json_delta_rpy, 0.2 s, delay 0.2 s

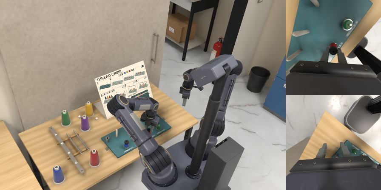R 386 -332 181, 0 0 -100, -65 76 0, 44. L 402 -48 67, 0 -1 -100, -90 -43 1, 26. Base. Camera -525 847 1436, 58 -51 -64, -62 -78 7

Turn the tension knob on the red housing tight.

{"left": {"grip": 0.38}}
